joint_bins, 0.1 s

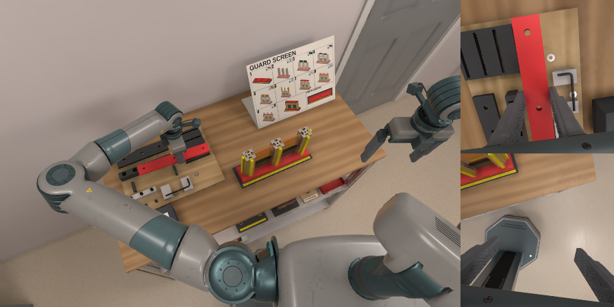R joints 108 47 -75 136 -60 100 -87, 379 -202 379, 0 0 -100, 0 -100 0, 128. L joints 106 69 -119 112 -92 78 -24, 509 459 141, -3 7 -100, -91 -41 0, 39. Torso joints 792. Base. Camera 24 229 1084, 46 3 -89, 1 -100 -3

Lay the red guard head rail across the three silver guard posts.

128 128 128 128 128 128 128 255 130 121 129 133 131 128 138 0 129 128 128 128
